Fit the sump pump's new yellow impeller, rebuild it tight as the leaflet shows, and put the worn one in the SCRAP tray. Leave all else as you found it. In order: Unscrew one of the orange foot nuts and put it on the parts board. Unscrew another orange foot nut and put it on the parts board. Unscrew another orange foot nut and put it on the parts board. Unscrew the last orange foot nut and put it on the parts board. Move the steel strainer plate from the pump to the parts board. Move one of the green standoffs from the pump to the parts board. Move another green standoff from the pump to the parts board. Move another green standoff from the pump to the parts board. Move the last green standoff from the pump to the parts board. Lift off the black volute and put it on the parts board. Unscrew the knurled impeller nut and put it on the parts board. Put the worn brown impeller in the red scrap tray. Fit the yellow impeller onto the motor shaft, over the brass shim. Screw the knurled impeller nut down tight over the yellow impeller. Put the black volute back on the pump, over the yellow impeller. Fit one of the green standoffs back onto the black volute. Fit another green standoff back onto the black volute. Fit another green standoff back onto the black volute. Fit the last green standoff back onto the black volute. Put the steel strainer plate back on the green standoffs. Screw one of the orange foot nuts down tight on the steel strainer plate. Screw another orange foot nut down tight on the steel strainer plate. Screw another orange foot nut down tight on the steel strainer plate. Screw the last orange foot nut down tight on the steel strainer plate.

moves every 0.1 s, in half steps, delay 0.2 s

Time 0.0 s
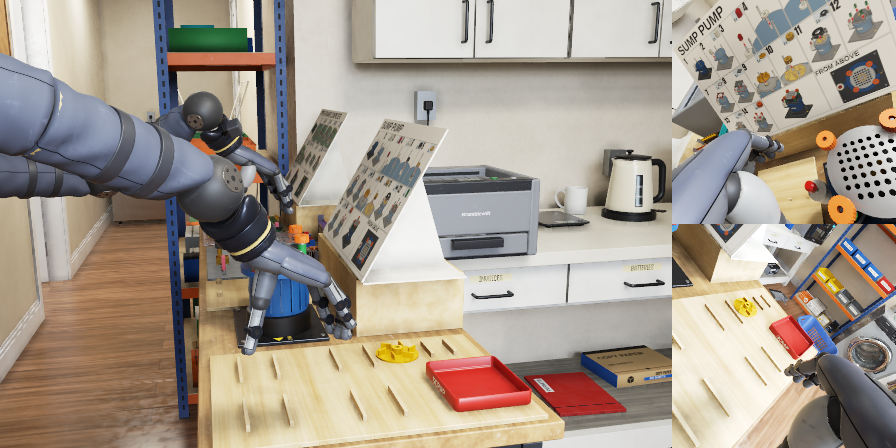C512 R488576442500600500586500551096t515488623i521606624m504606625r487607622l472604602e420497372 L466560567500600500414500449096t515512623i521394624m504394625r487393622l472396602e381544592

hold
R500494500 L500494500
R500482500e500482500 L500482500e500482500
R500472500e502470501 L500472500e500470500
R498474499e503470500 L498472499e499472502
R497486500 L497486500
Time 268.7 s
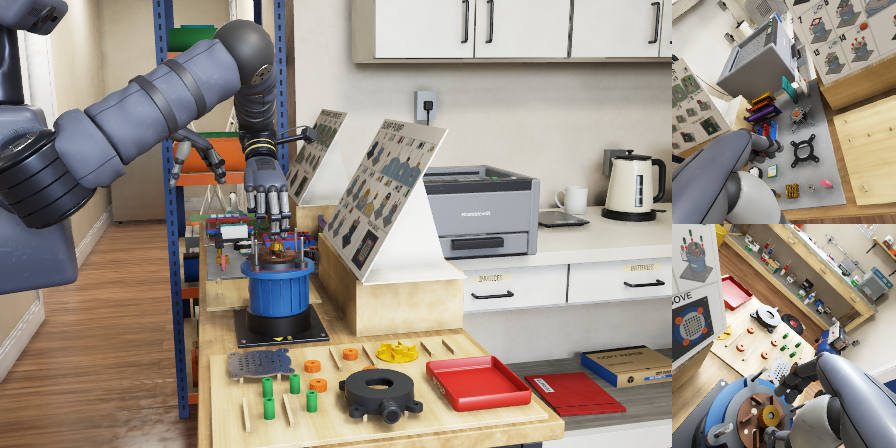C512 R475567546501600496525496403034t515522625i524571625m506571625r490541566l479539559e468489501 L423553627500600500415500448096t515512623i521394624m504394625r487393622l472396602e333538638

R501508498
hold
hold
Rt500505500i500496500m500496500
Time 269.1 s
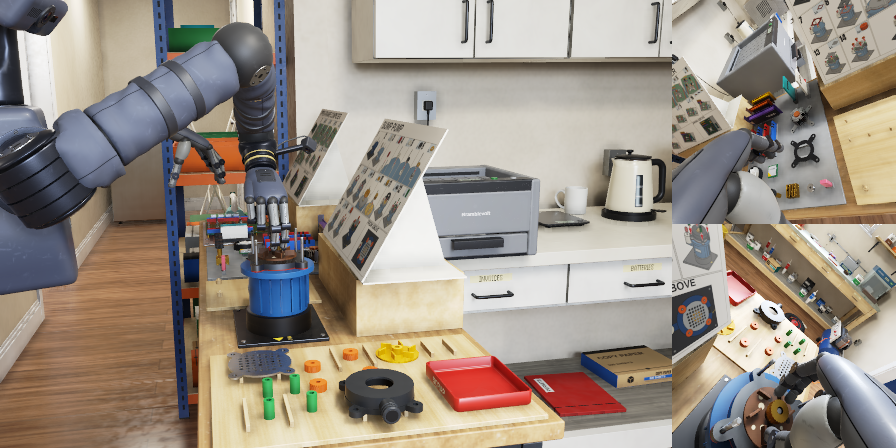C512 R475570546501600496526496403034t515522625i524571625m506571625r490541566l479539559e468489502 L423553627500600500415500448096t515512623i521394624m504394625r487393622l472396602e333538638

Rt500506500i500495500m500495500
Rt500506500i500495500m500495500
R500502497498498499500t500506500i500495500m500495500
R500502497498496499500t500506500i500499500m500495500
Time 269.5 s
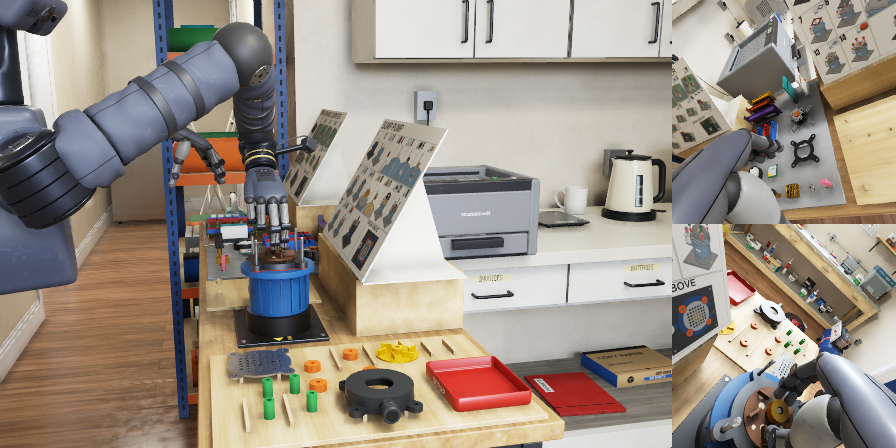C512 R475570546501600496526496403026t515526625i524567626m506567625r490541566l479539559e468489502 L423553627500600500415500448096t515512623i521394624m504394625r487393622l472396602e333538638

R501504498500492500500t500506500m500497500
R501504498500474500500t500503499i500498499
R501504498500452500500t500507498i500495499m500496498r500500499
R501504498499424502500t499511496i499493498m500494497r500500497l500501498
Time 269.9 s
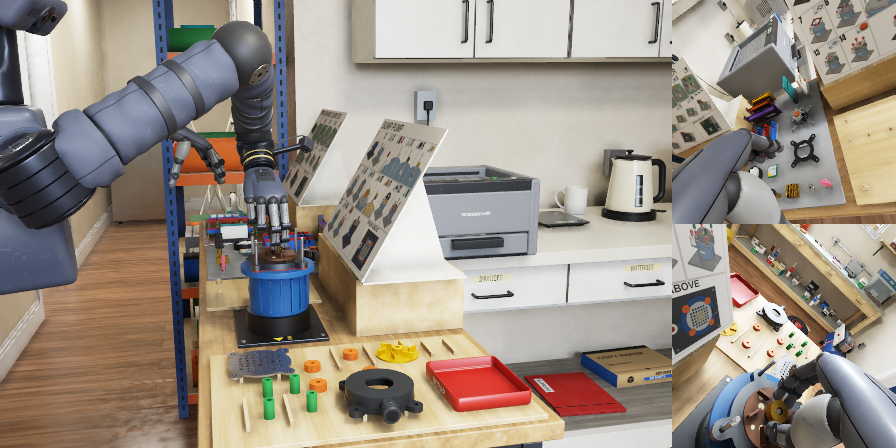C512 R475570546502600497535496406021t516529625i524566625m506564626r490541566l479539559e468488501 L423553627500600500415500448096t515512623i521394624m504394625r487393622l472396602e333538638

R500502497497400500500t499513496i499493498m500493497l501500497
R500500497498388499500i499494499r500500497l501501497e535498438
R501500498500386500500i499495499r500500497l501501497e551516418
R503500500502388501500t497512497r500500497
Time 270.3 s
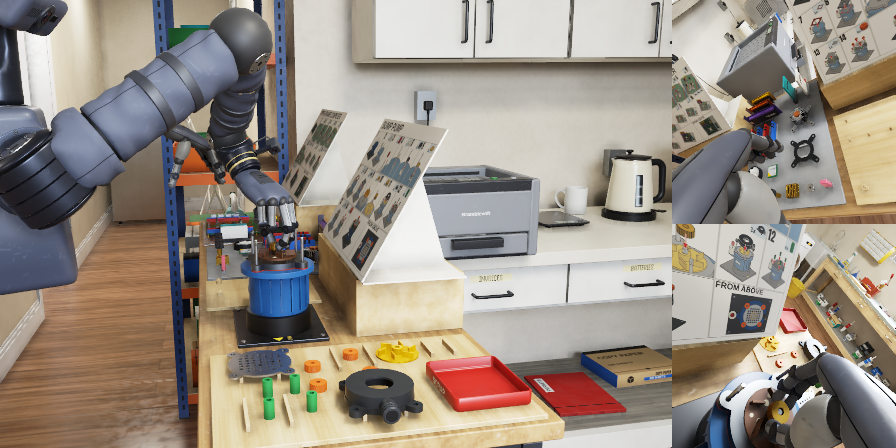C512 R475570546504600497587495451018t517530624i524564625m506563625r490541563l479539556e471485492 L423553627500600500415500448096t515512623i521394624m504394625r487393622l472396602e333538638

R501500498501388498500r500500497l500500498
R500500500501388498500e529510388
R501500498500390500500t499513496m500495498r500501497l500500498
R501500498500394500500e519526385
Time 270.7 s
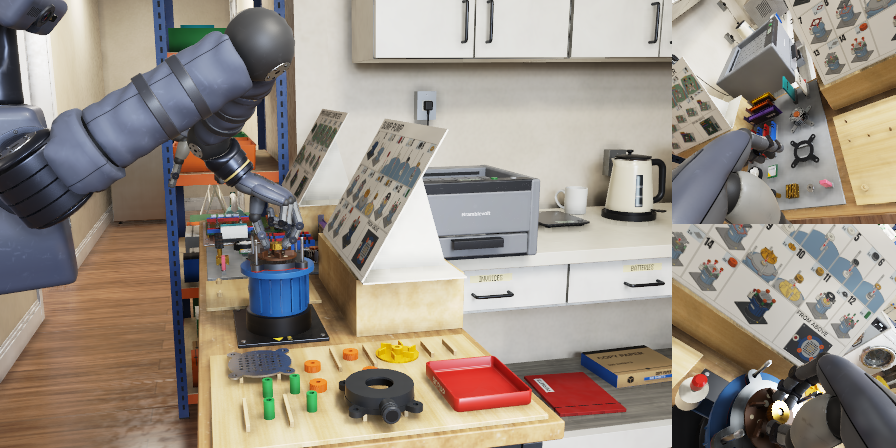C512 R475570546504600501594496533018t515530625i524563625m506563625r490540560l479540554e479488470 L423553627500600500415500448096t515512623i521394624m504394625r487393622l472396602e333538638

R501500498500400500500
R503500500502414501500r499501498l500501499
R502500501502432501500e498510456
R502500501500442500500
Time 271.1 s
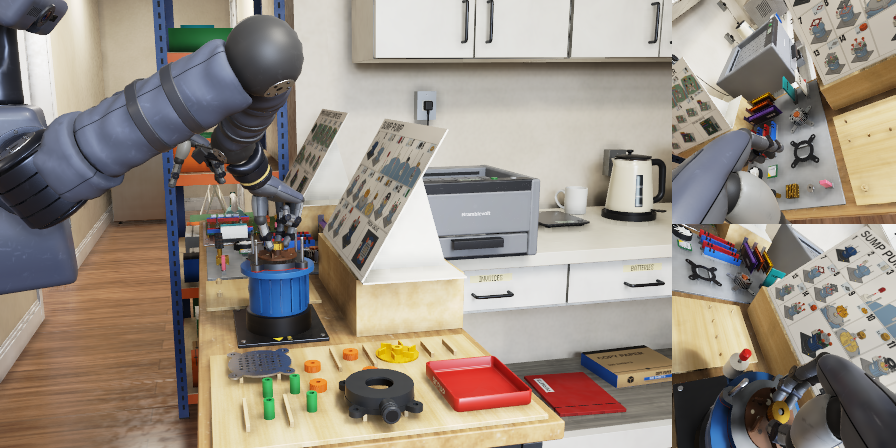C512 R475570545502600503546496588018t515530624i524563625m506563625r490542557l479540552e481493449 L423553627500600500415500448096t515512623i521394624m504394625r487393622l472396602e333538638

R502500501500444500500e504518480
R503500503502444501500e518554476
R503500503502442501500e528582479
R502500501500442500500e529594488
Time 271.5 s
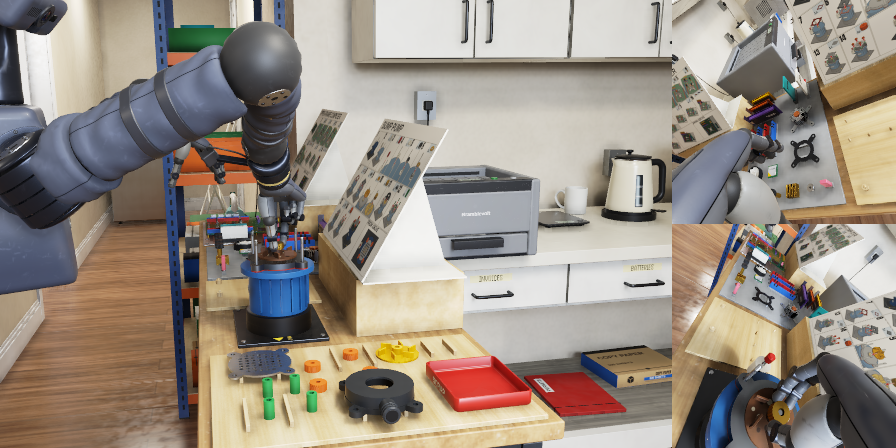C512 R475570545501600504505496600018t515530624i523562625m506563625r490542556l478541551e482498444 L423553627500600500415500448096t515512623i521394624m504394625r487393622l472396602e333538638

R500500503500442500500e524590502
R502500501499430502500e520580522
R502500501499414502500
R500500503500404500500
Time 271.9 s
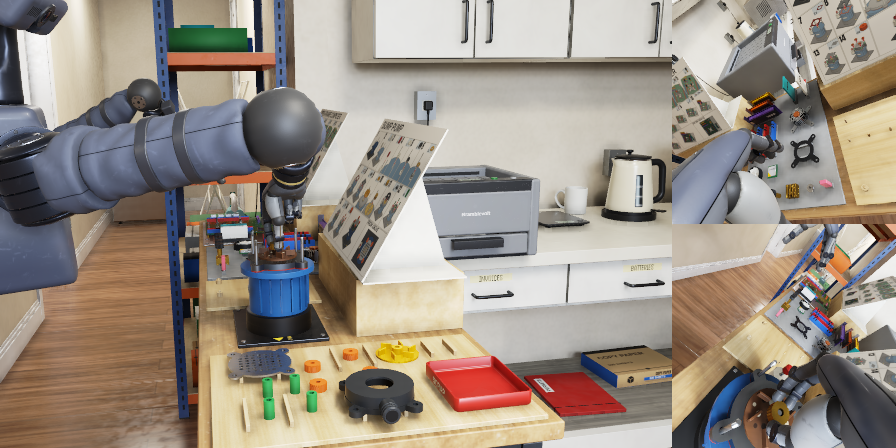C512 R475570545499600503459496591018t516530624i524563625m506563625r490542556l478541551e487517444 L423553627500600500415500448096t515512623i521394624m504394625r487393622l472396602e333538638

R500500503500394500500
R500500503497388500500e505516609
R499500504497386500500
R497500503497386500500e487500615
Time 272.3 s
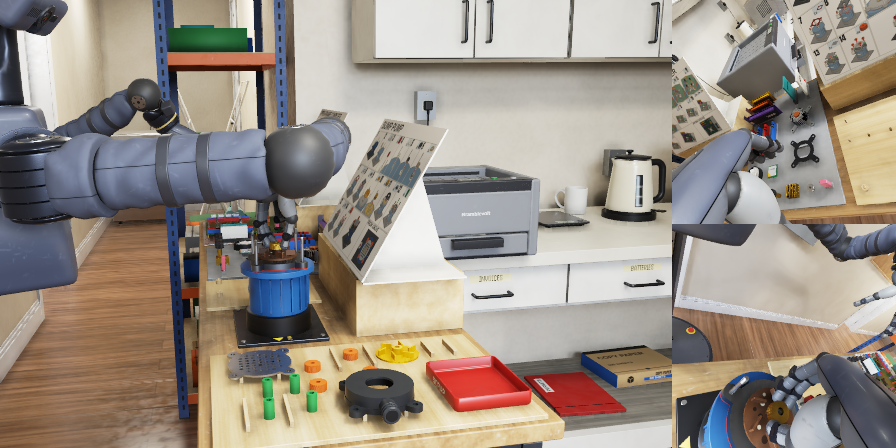C512 R475570545497600502407496536018t516530624i524563625m506563625r490542556l478541551e490524462 L423553627500600500415500448096t515512623i521394624m504394625r487393622l472396602e333538638

R499500502497386500500 Le497498500
R497500503498384499500e472466602
R496500502498384499500e465438588
R497498500497386497500t497512497r500501499l500501499e462436575
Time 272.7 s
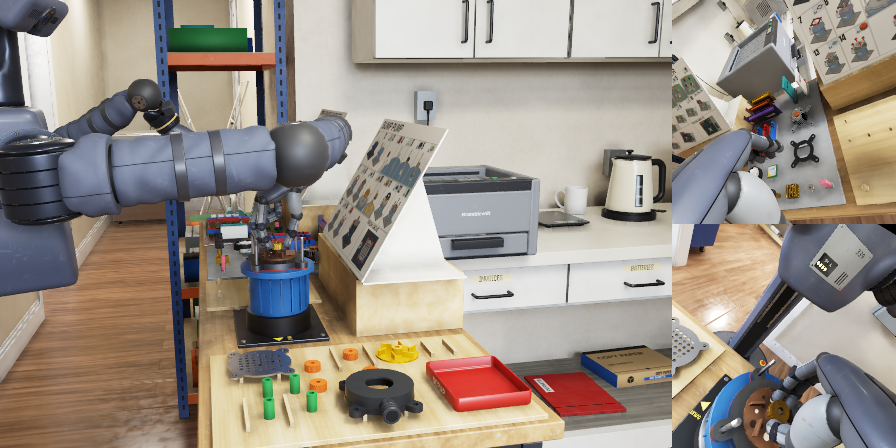C512 R475570546496600500412497453018t516530624i524564625m506563625r490542556l478541551e487521485 L423553627500600500415500448096t515512623i521394624m504394625r487393622l472396602e333538638

R497498500497386497500e461436559
R497500500497408497500e469450539
R498498499497452497500
hold
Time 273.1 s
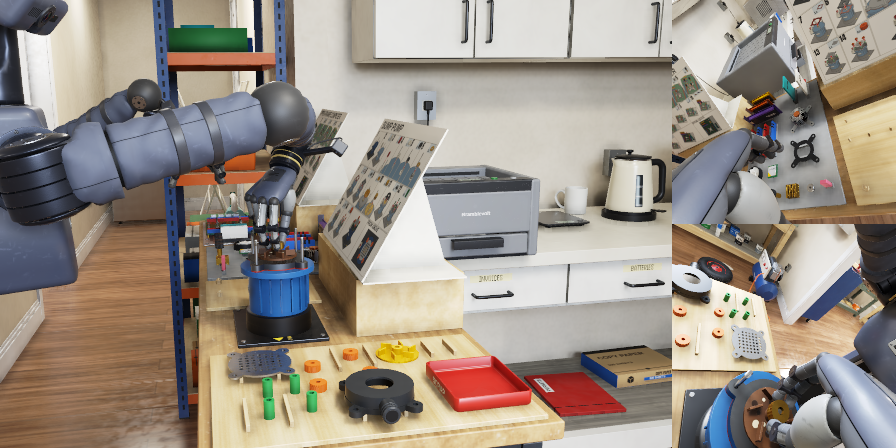C512 R475570546499600497471497404018t516530624i524564625m506563625r490543556l478542551e480508497 L423553627500600500415500448096t515512623i521394624m504394625r487393622l472396602e333538638

R498500499
hold
hold
Rt499510498i499496499
R498500499500508500500t499504499i500498499m500498499
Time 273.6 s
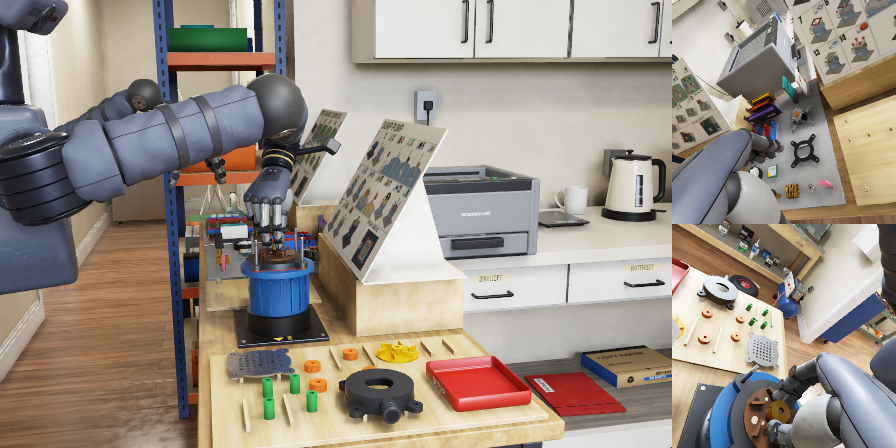C512 R475570546500600497477497403018t515530624i524563625m506563625r490543556l478542551e479508497 L423553627500600500415500448096t515512623i521394624m504394625r487393622l472396602e332538638

R498500499500526500500t500499500i500501500m500501500
R498500499500546500500t500498500i500502500m500502500e506506492
R500500500500576500500t500497500i500504500m500503500
R501500498500600500500t500497500i500504500m500504500e522510458
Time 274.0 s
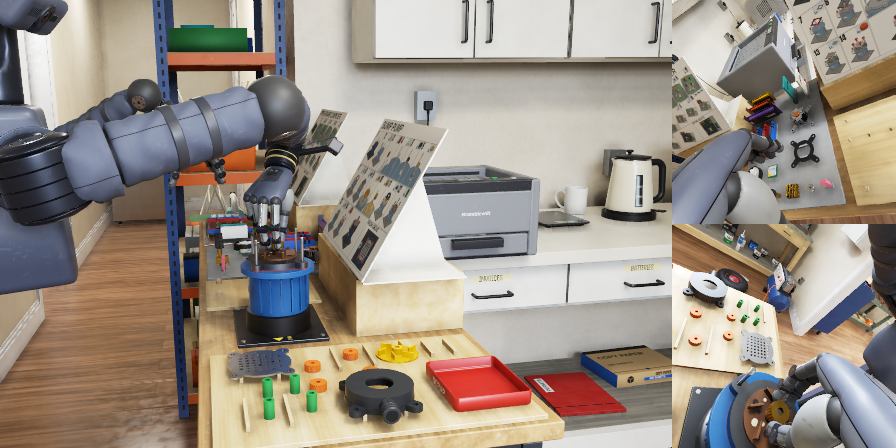C512 R475570546499600497459496409022t515528625i524565625m506565625r490543556l478542551e480509496 L423553627500600500415500448096t515512623i521394624m504394625r487393622l472396602e332538638

R503500497502612501500t500496499i500504500m500504500r500499502l500499501e527502437
R503498497502614501500i500502500r500498506l501498505
R501498498502614501500t500499500r500499505l500498504
R500500497500612500500r500499503l501499506e526520389
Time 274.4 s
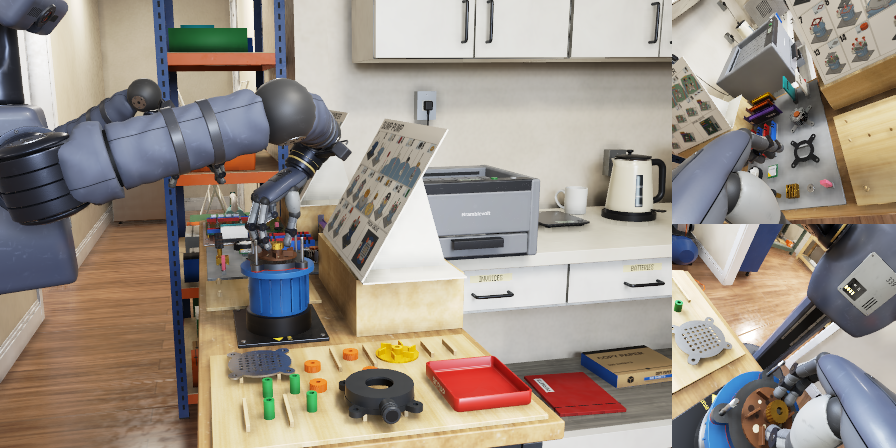C512 R475570546497600498406497466030t514524624i524569625m506569625r490541558l478541552e485510483 L423553627500600500415500448096t515512623i521394624m504394625r487393622l472396602e332538638

R500500497500612500500r500498503
R501500498503614500500r500498503l501499504
R501498498503614500500t501500500r500500502l500500502e492474391
R500498497503610500500r500500502l500500501
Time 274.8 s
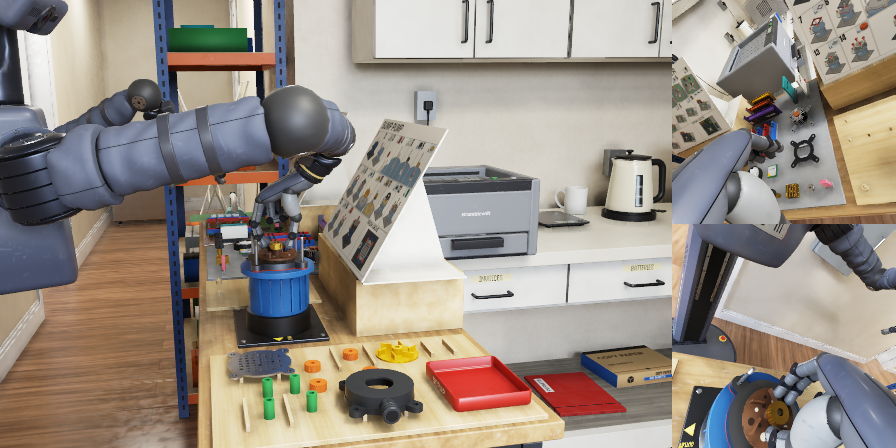C512 R475570546497600501413497549030t514524624i524569625m506569625r490539563l479539558e488512460 L423553627500600500415500448096t515512623i521394624m504394625r487393622l472396602e332538638

R498498499503596500500e475442437
R497498500503582500500m501500500r500500502
R497498500501572498500r500501501e460406498
R497498500501556498500
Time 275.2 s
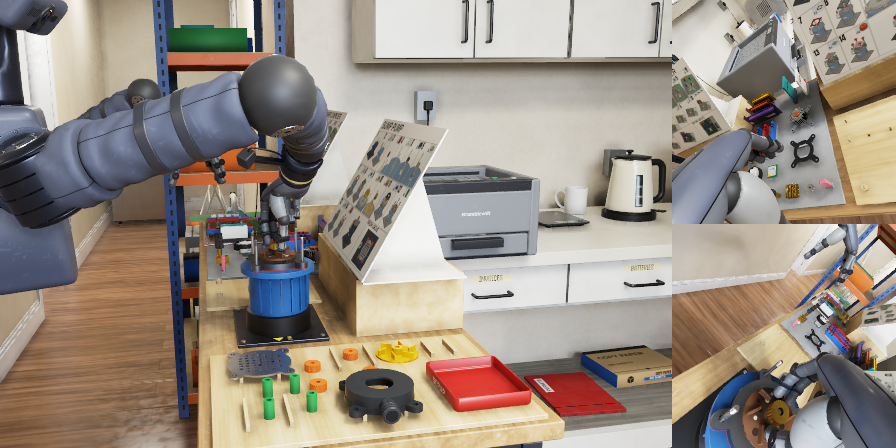C512 R475570546499600503469497595030t515524624i524569625m506569625r490539565l478539559e483499446 L423553627500600500415500448096t515512623i521394624m504394625r487393622l472396602e333538638

R497498500501540498500
R500500500500534500500
R501500498500532500500e458434538
R500500497500532500500e472462524
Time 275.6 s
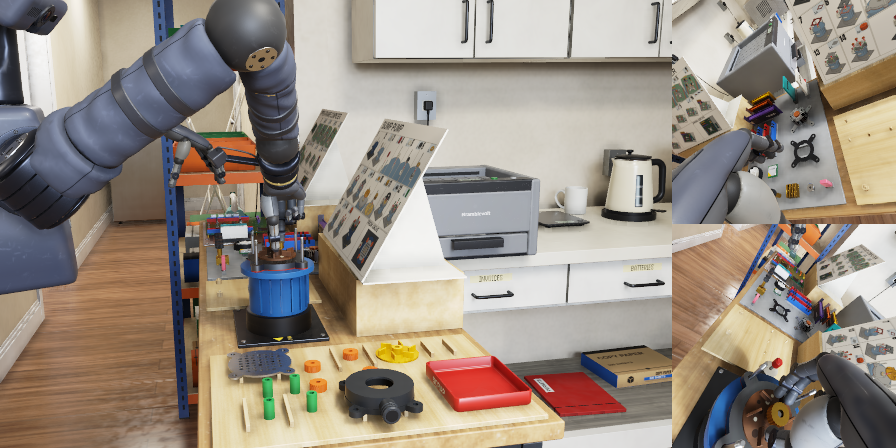C512 R475570546501600504504496600030t515524624i524569625m507569625r490540566l479539559e474480453 L423553627500600500415500448096t515512623i521394624m504394625r487393622l472396602e332538638

R498500499500532500500e488486511
R500500500500532500500e508510496
R499500502499550502500e534544484
R502500501500572500500e542556497
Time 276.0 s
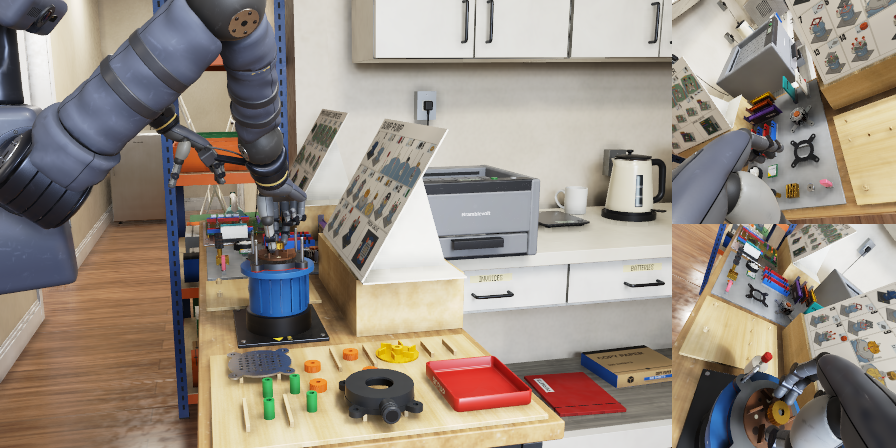C512 R475570545502600503531497595030t515524624i524569625m507569625r490540566l479539559e471476455 L423553627500600500415500448096t515512623i521394624m504394625r487393622l472396602e332538638

R503498500501584498500
R500498503501598498500
R497500503500608500500e478476610
R497500503500612500500
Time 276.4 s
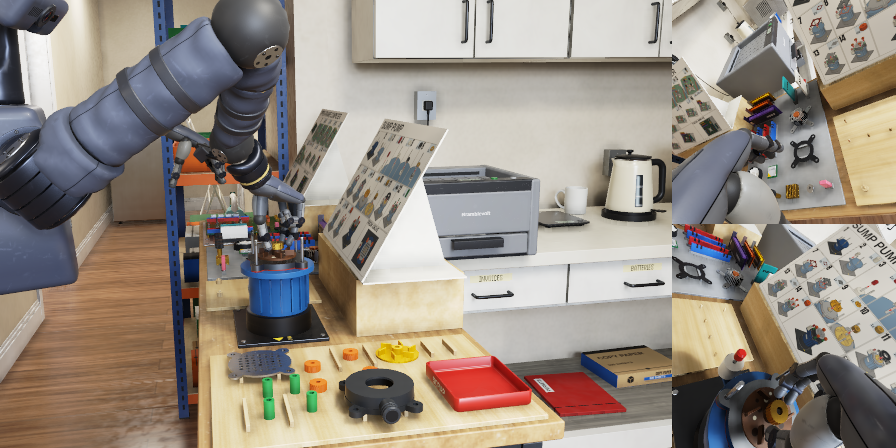C512 R475570545503600503578496562030t515524624i524569625m507569625r490540566l479539559e476483462 L423553627500600500415500448096t515512623i521394624m504394625r487393622l472396602e332538638

R500500503498614499500
R500502500500614500500e499540597
R498502499499614502500
R500504497497614503500
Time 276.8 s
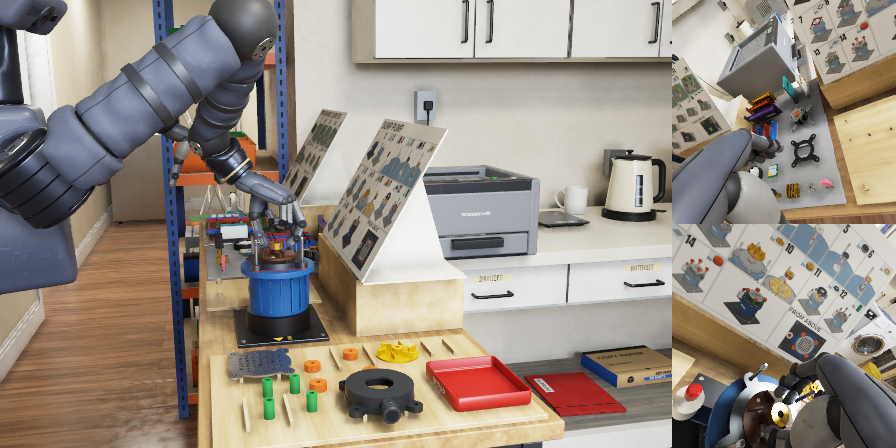C512 R475570546505600501598495482030t515524624i524569625m507569625r490540566l479539559e473484484 L423553627500600500415500448096t515512623i521394624m504394625r487393622l472396602e332538638

R497502500499608502500e483524564
R496500502499592502500
R497500500499576502500
R500502497499568502500e484500528
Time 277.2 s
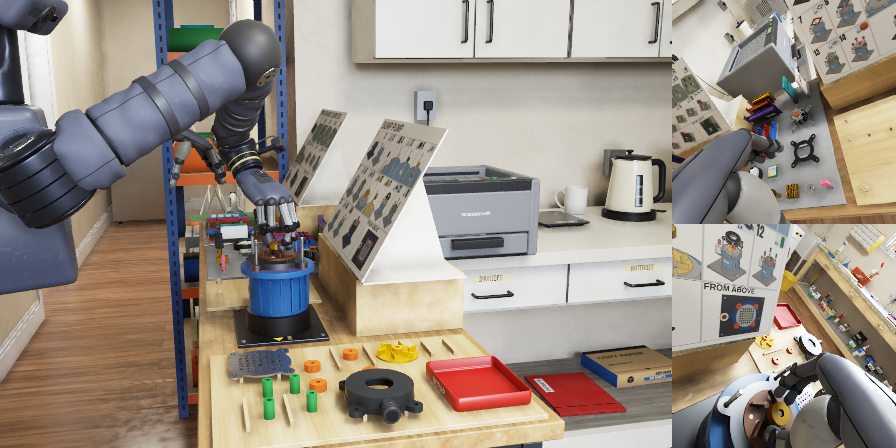C512 R475570546502600497550496413030t515524624i524569625m507569625r490540566l479539559e471490497 L423553627500600500415500448096t515512623i521394624m504394625r487393622l472396602e333538638

R501500498500544500500e475482523
R500498503500516500500
hold
hold
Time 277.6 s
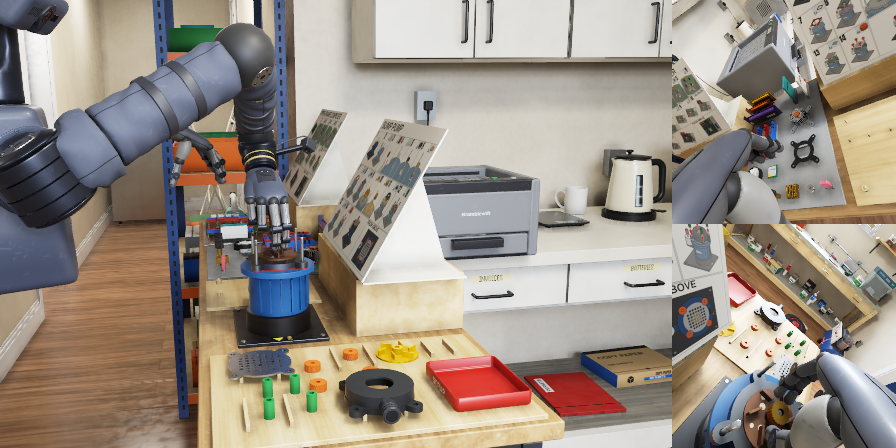C512 R475570546501600496525496403030t515524624i524569625m507569625r490540566l479539559e468489502 L423553627500600500415500448096t515512623i521394624m504394625r487393622l472396602e332538638

hold
hold
R498498499t500505500i500496500m500495500
R498498499501498498500
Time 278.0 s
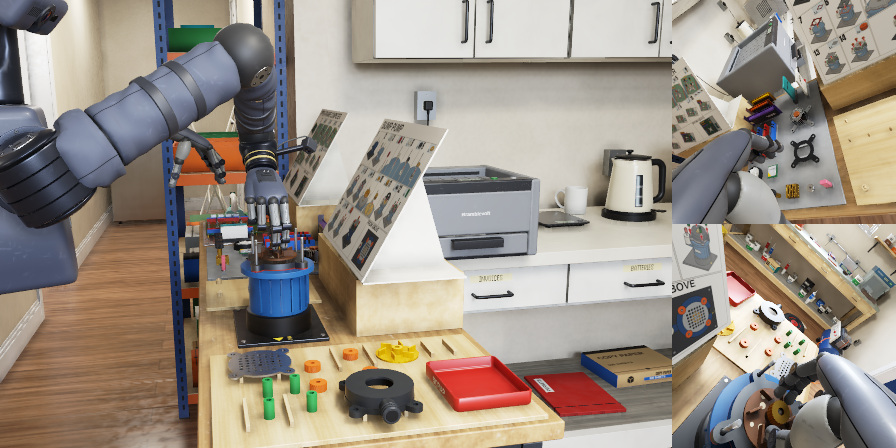C512 R475570546501600496525496403030t515524624i524569625m507569625r490540566l479539559e468489502 L423553627500600500415500448096t515512623i521394624m504394625r487393622l472396602e332538638

R498500499501496498500t500505500i500496500m500495500
R500500500500490500500t500505500i500496500m500495500
R500500500500474500500t500499500i500496500m500495500
R500500500500454500500t500499500i500498500m499500500
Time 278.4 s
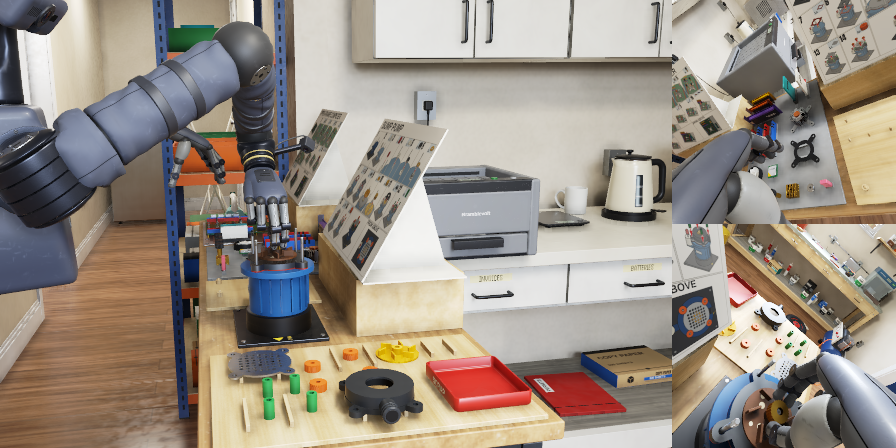C512 R475570546502600496532496405020t515529625i524564625m507564626r490540566l479539559e468489501 L423553627500600500415500448096t515512623i521394624m504394625r487393622l472396602e332538638

R500500500500424500500t500506498m499498498e495472475
R500500500500400500500t500512497i499497499m500496498r500500497l500500498e511478457
R498500499500390500500t500515496i499495498m500494498l501500497e537502434
R501500498500388500500r500500497e549514418
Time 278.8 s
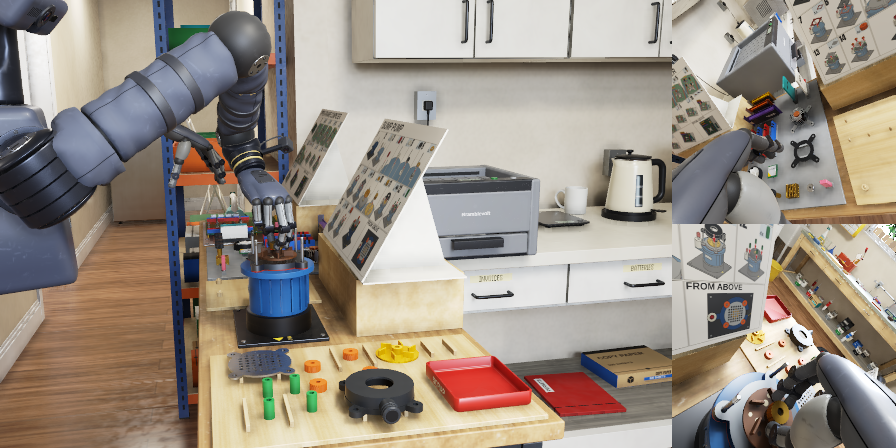C512 R475570546503600497575496433019t516529624i524564626m506563625r490540565l478539559e468485496 L423553627500600500415500448096t515512623i521394624m504394625r487393622l472396602e332538638

R501498498500388500500t500512497i499494498r500500497l501501497
R501498498500388500500r500500497
R501498498500388500500r500500497l500500498e528510387
R501498498500390500500r500501497l500500498
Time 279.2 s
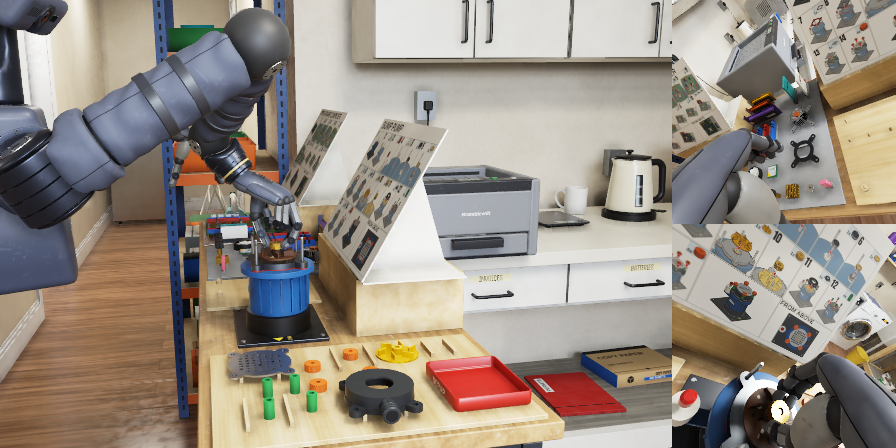C512 R475570545504600500599496513018t516530624i524564625m506563625r490540561l479540555e477487476 L423553627500600500415500448096t515512623i521394624m504394625r487393622l472396602e332538638

R500500500503394500500e518526386
R500500500502400501500r500501498l500501498
R500498500500414500500
R502500501500432500500
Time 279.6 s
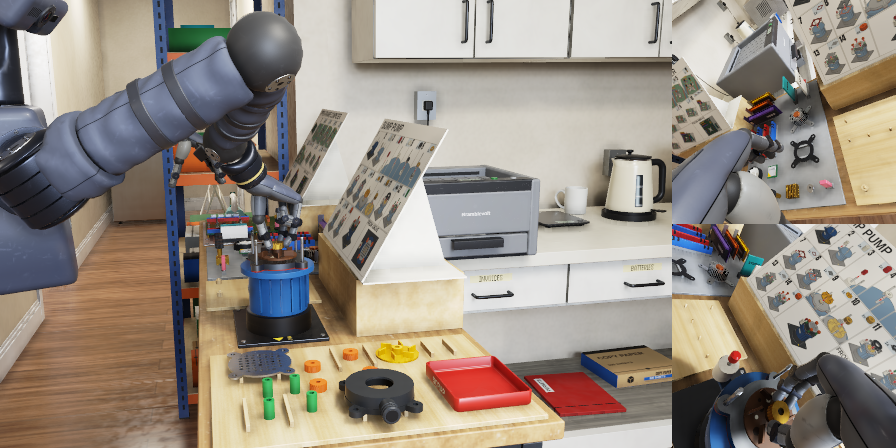C512 R475570545502600503559497581018t515530624i524564625m506563625r490541558l479540553e481492452 L423553627500600500415500448096t515512623i521394624m504394625r487393622l472396602e332538638

R500500500502442501500r499501499l500501499e498506472
R500498500502444501500t500509497i499496499m500495498e502516479
R500498503501444498500t500508498i499497499r500501499e518552479
R500498503501442498500r500501499e528582479
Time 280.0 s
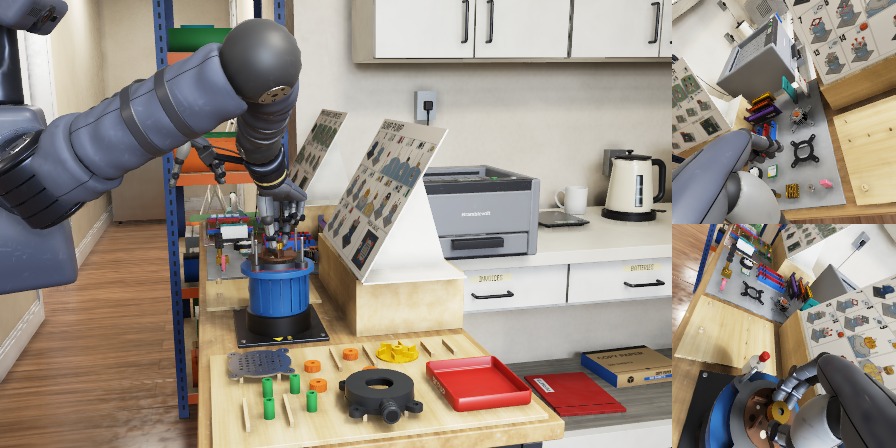C512 R475570545500600503515497599019t515530624i524563625m506563625r490542557l478542551e481495445 L423553627500600500415500448096t515512623i521394624m504394625r487393622l472396602e332538638

R500498500500440500500t500511497e527592489
R500500500500438500500t500513496i500497499e524592502
R500500500500426500500t500514496i499495499m500495498
R500500500500414500500
